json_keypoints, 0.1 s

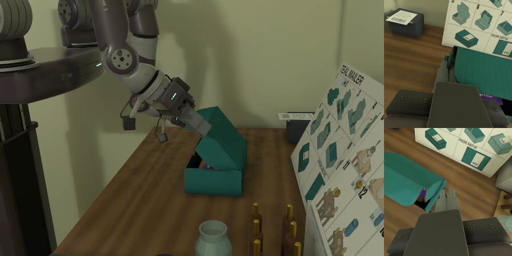R 467 -158 985, 66 28 -70, 56 -80 21, 4. L 471 91 911, 94 3 -34, 4 -100 1, 6. Base. Camera 565 -874 1225, -16 94 -31, 99 15 -4
{"right": {"points": [388.4, -191.1, 1069.3, 460.2, -148.0, 982.6, 473.9, -167.6, 987.6]}, "left": {"points": [358.6, 87.0, 951.8, 471.9, 77.6, 911.4, 471.0, 103.5, 911.1]}, "base": [0.0, 0.0, 0.000]}

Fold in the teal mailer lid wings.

{"right": {"points": [432.1, -189.5, 1088.4, 485.2, -139.4, 992.2, 504.8, -157.2, 997.6]}, "left": {"points": [358.9, 86.9, 951.6, 472.1, 80.6, 911.0, 471.3, 100.6, 910.7]}, "base": [0.2, 0.0, 0.000]}
